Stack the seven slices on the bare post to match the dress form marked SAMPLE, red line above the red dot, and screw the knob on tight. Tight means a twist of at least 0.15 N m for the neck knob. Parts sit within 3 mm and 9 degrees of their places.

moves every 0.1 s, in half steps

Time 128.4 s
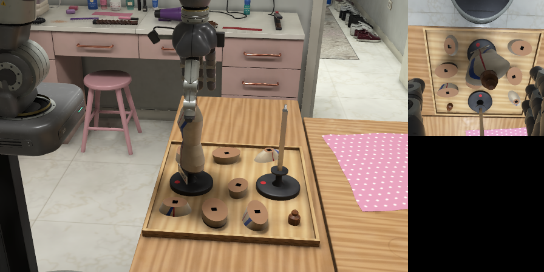C528 R496619517500600500510500599152t500408676i530590678m500590678r470590678e406514533

hold
Ri500503499r500503499
Ri500513494r500513494
Ri500520490r500520490
Ri500527483r500527483
Ri500521485r500521485
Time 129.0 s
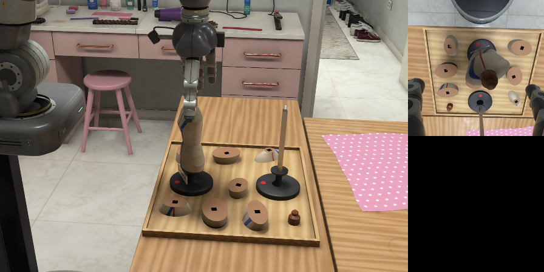C528 R496619517500600500510500599152t500407676i530614665m500590678r470614665e406514534

Ri500514489r500514489
Ri500507494r500507494
hold
Rt500501500m500499500
R508504498500506500500t500509500m500491500
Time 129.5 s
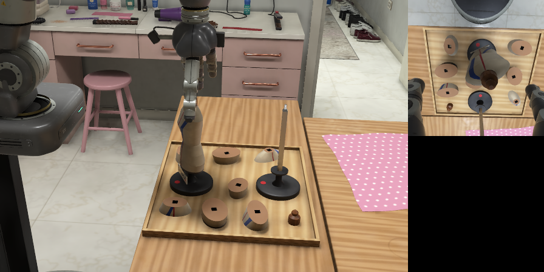C528 R497619517500600500511500599152t500408676i530624657m500589678r470624657e406514534

R518510496500516500500t500512500m500488500
R530518492502530500500t500511499m500489499
R540526486502542500500t500509499m500490499
R542538474504550500500t500507500m500489500
R536548462504556500500t500507500m500488500
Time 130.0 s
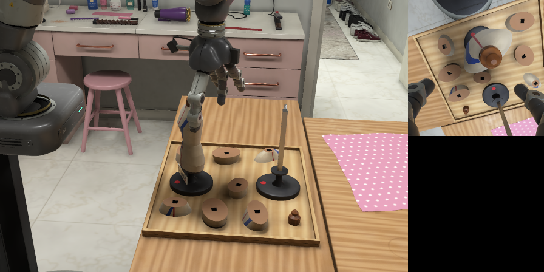C528 R506627513499600502546498589122t500424676i530625657m500570678r470625657e417517532

R526556452504558500500t500507500m500488500
R516560442504556498500t500507500m500488500
R508564440502554496500t500508500m500488500
R502568440502556496500t500508499m500488500
R498570444500556496500t500509499m500488500
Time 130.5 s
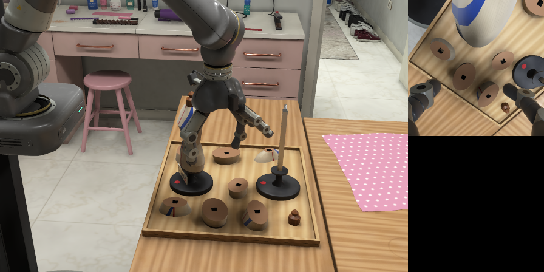C528 R509645497502600505586496551093t500435676i530625657m500551678r470625657e431522528

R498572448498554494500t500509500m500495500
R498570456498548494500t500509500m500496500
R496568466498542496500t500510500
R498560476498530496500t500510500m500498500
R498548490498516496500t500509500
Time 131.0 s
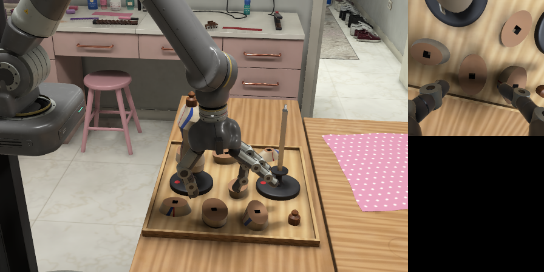C528 R509663488506600502599493515074t500448676i530625657m500546678r470625657e441528524

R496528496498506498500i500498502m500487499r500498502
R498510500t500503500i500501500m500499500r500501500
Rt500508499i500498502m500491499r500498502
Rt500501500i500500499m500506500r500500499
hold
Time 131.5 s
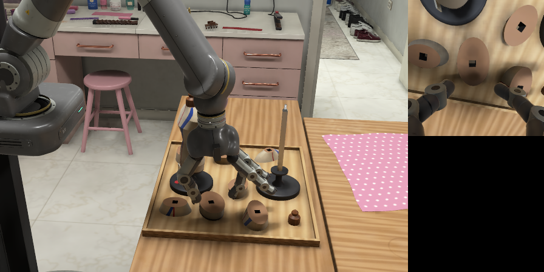C528 R509666488507600501599493513062t500454676i530621660m500541678r470621660e443529524

Ri500504496r500504496
Ri500505496r500505496
R500498502502498502500t500499500m500502500
R500496506504492502500t500499500
R498496510508486504500i500501499r500501499
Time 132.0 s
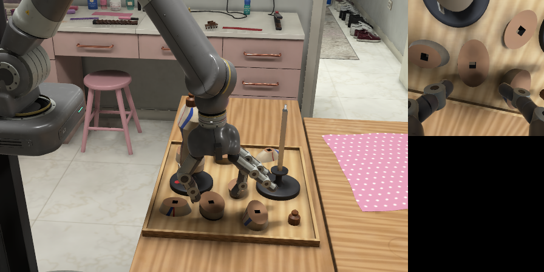C528 R509665489506600503598494518069t500453676i530625657m500545678r470625657e442529523

R498496512510482506500
R498500516510478508500
R498504518512476510500
R496518518512478510500
R498534516510482508500
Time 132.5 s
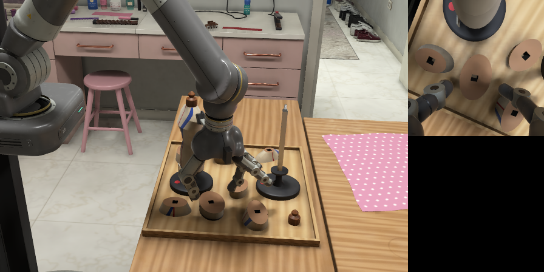C528 R508668493496599514593499537069t500453676i530625657m500546678r470625657e446532519

R500540510506488506500
R500538504t500503500m500498500
R498530500502498500500t500505500m500490500
R498518500
R500508500t500505500m500495500
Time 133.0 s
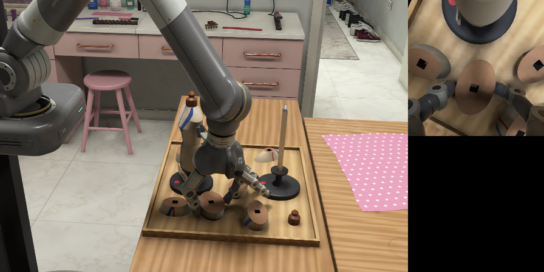C528 R508676494493598516591500541059t500456676i530625657m500539678r470625657e451537516

Rt500505500m500497500
Rt500502500m500497500
R500500500t500507499i500497503m500488498r500497503
Rt500512497i500493506m500479495r500493506
R500486500t500514497i500493506m500477494r500493506
R502468500t500516497i500492506m500477494r500492506e490488514
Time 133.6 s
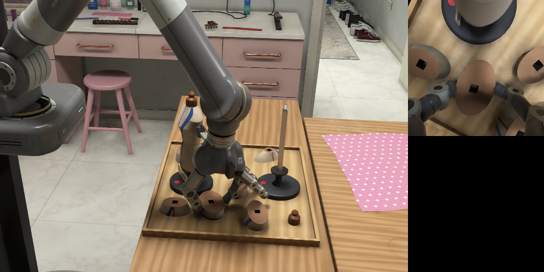C528 R508675494493598516591500541054t500459676i530619662m500536678r470619662e451537516

R508448496500502500500i500492506r500492506
R518432494500504500500i500492506r500492506
R530420490500506502500i500492505m500477494r500492505
R542416488502508502500i500492505r500492505
R552418490502510502500
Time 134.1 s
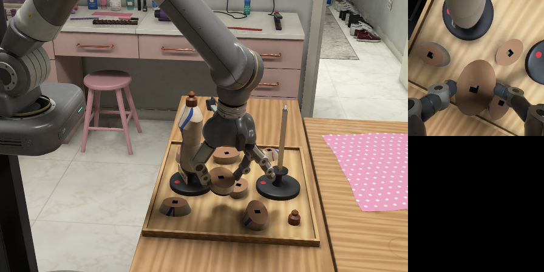C528 R514655493494598517593500537053t500459676i530607670m500536678r470607671e446532519

R556418492502512502500i500493504r500493504
R558420500502512502500
R558422506502510500500
R558422514502508500500i500497501r500497501
R556422520502508502500
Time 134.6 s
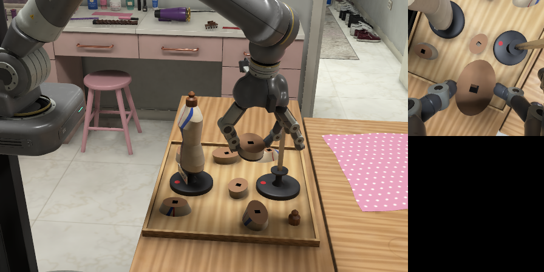C528 R530633493495598519596500527053t500459676i530599675m500536678r470599675e449534520

R554424528502508500500i500497501r500497501
R554426536502508500500i500496501r500496501
R552436550502508500500
R550450566500506500500
R542470572498506500500
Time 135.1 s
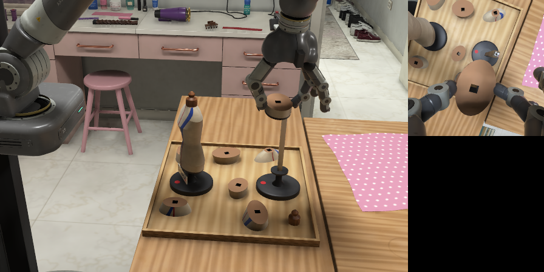C528 R545614505496598520598500520053t500459676i530594676m500536678r470594676e454538523

R532486570496506498500
R522496556
R514500540498502500500
R508502520498502500500
R504502508
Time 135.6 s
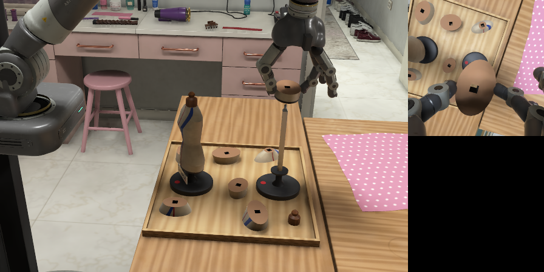C528 R551612519497599517599500517053t500459676i530594676m500536678r470594676e457539529

hold
hold
R498510498502502498500
R498522498
R498526498
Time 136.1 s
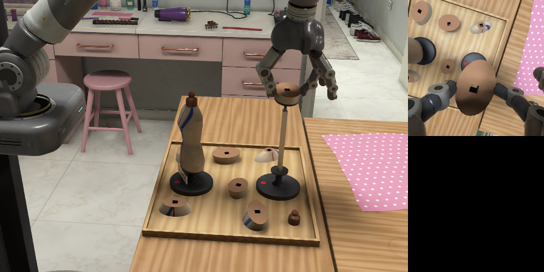C528 R551615519498598518599499516053t500459676i530594676m500536678r470594676e456539529

R500528500
R500526500
R498526500
R500526500
R500528502498502500500
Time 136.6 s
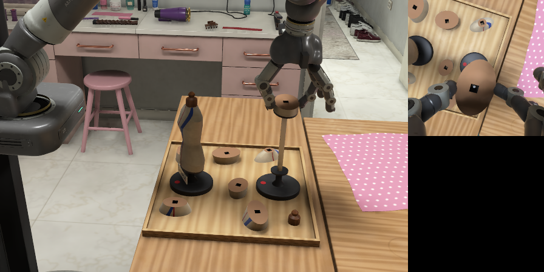C528 R550622519498598518599499516053t500459676i530594676m500536678r470594676e457540529

R500530502492502498500
R500530502484500496500
R498526504480500496500
R500524504478500496500e494494540
R500524504476498496500
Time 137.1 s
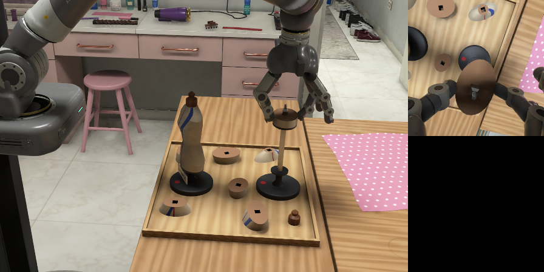C528 R550631519500600504599499515053t500459676i530594676m500536678r470594676e456538536

R500524506474498496500
R500526504474500496500
R500528504476500496500t500514497m500479494
R500528504476500496500
R498528504476500496500
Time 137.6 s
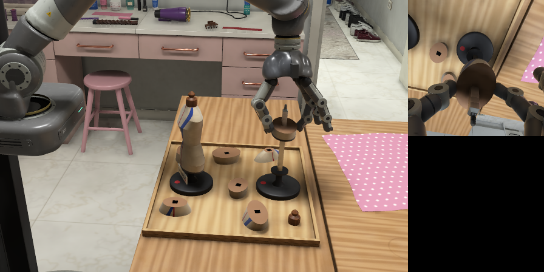C528 R551638519504598481599499515053t500459676i530594676m500535678r470594676e455538546

R498528504476500496500
R500528504478500496500m500479495
R500528504478500498500
R500532506478500498500
R500546506478500496500
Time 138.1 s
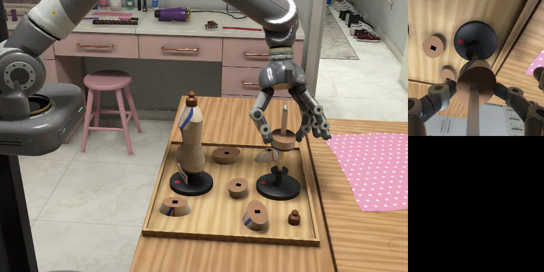C528 R550646520507592460599499515052t500459676i530594676m500535678r470594676e456542557

R498560504478500496500
R498570504486498498500
R500572502t500513498m500480495
R500550500
R500524500
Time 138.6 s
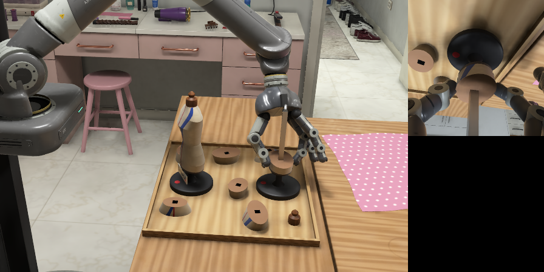C528 R551662520508587451599499515052t500459676i530594676m500535678r470594676e461550564

R500510500
Rt500512498m500482496
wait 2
R500500500500500500500t500509499m500487497
Rt500503499m500495499
Rt500499500m500501500
Rt500498500m500502500
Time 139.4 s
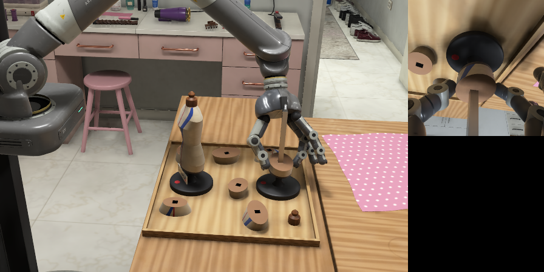C528 R550663521508587451599499515056t500457676i530594676m500537678r470594676e462551564

Rt500497500m500503500
Rt500496500m500504500
R498498500t500491500i500514493m500510500r500514493
R494486508500502500500t500494500i500517491r500517491
R490474520502504500500t500497500i500520488m500506500r500520488
R474468532506508500500i500514490r500514490
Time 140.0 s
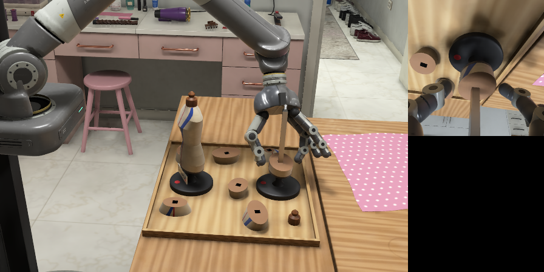C528 R549660523508587452599499514073t500451676i530611667m500547678r470611667e460549565

R454470540512512502500i500511492r500511492
R438478546516518500500i500508494r500508494
R428488548518522500500t500503500i500506495m500497500r500506495
R424494548520522500500t500502500
R422498546520524500500t500507499i500498502m500490499r500498502
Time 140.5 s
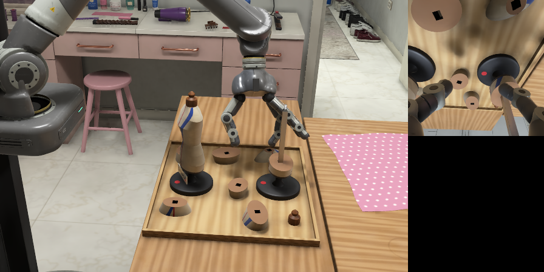C528 R532655536502593464600497497070t500452676i530624658m500545678r470624658e448537563

R420500544522524500500t500501500i500501499m500499500r500501499
R420502544522524498500t500507499i500498502m500491499r500498502
R420504544520524498500t500501500i500502498m500501500r500502498
R420508544520524496500
R420512544520524496500m500504501
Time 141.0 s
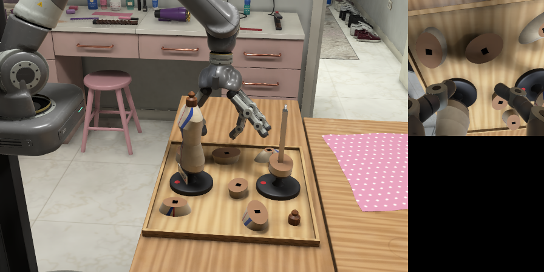C528 R510657549499599483596496474060t500456675i530624657m500540677r470624657e434526558

R420514542520522494500
R428518536518520494500
R438522530516518496500
R458526522510512496500
R478530512506506498500
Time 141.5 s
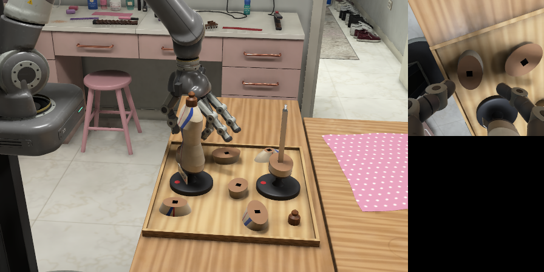C528 R492662558503600497590496457063t500456675i530625657m500542678r470625657e423520553

R490522506504504500500
hold
hold
hold
R502518500500498500500
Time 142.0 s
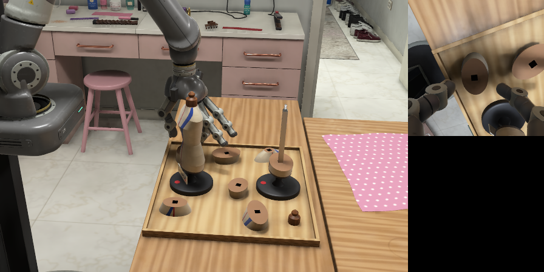C528 R491665559503600499589496455063t500456675i530625657m500542678r470625657e424521554

R502538500
R500544500
R500540500t500504501m500496500
R498530498m500495500
R500518500t500505500m500495500
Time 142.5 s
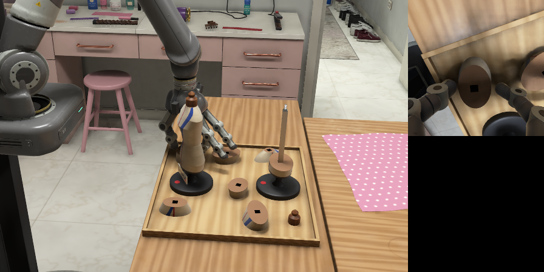C528 R491675559503600499590497456058t500458676i530625657m500540678r470625657e432525557

R500508500500500500500t500505500m500495500
Rt500505500m500495500
Rt500502499i500500501m500497499r500500501
Rt500506498i500497503m500489497r500497503
R500496500t500512497i500493506m500481495r500493506
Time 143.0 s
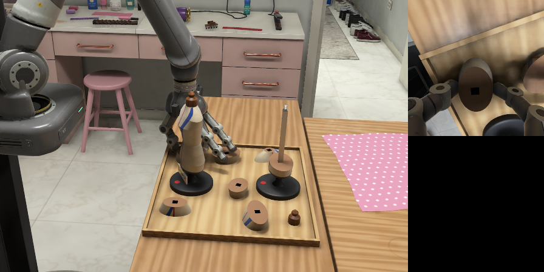C528 R491676559503600499590497456049t500462675i530623658m500535678r470623658e433526557

R500482498t500515497i500493506m500478494r500493506
R504462496500498500500i500492506r500492506
R512440490500494500500t500515497i500492506m500478494r500492506
R522426482500490500500i500492506r500492506
R534422472500484500500i500492505r500492505
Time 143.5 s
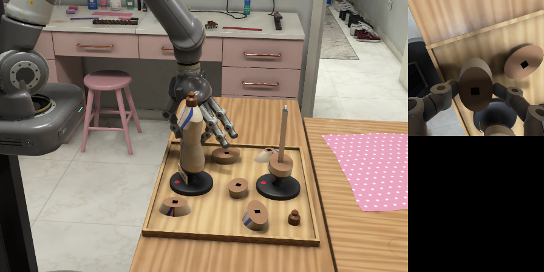C528 R494664557504600499592496460048t500463676i530612667m500534678r470612667e425521552

R546424464500478500500i500492505r500492505
R554430462500474502500i500492505r500492505
R558436462500472502500i500492505r500492505
R558438462500472500500i500493504r500493504
R558436464500472500500e514504496
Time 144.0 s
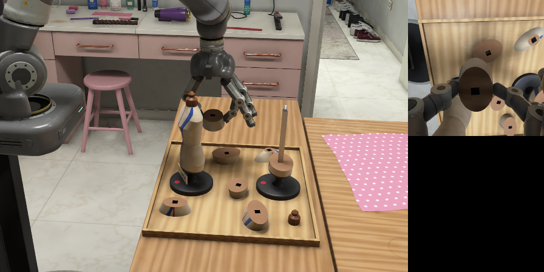C528 R510642545504600501599496487048t500463676i530600675m500534678r470599675e424519546

R562434466498474500500
R564432470498476500500
R566428468498480500500i500498500r500498500
R568428466498484500500
R572430464i500498501r500498501
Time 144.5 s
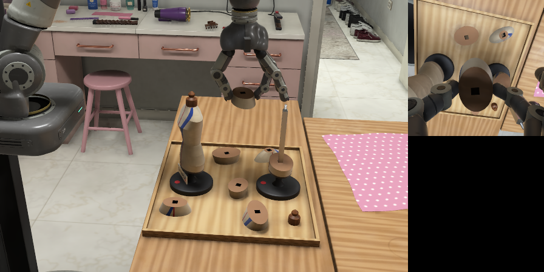C528 R528622536503600500600497506048t500463676i530596675m500534678r470596675e431522545

R574438460498502500500
R574454452498514500500
R572470448500524500500
R560486452500526498500
R548496458500524498500
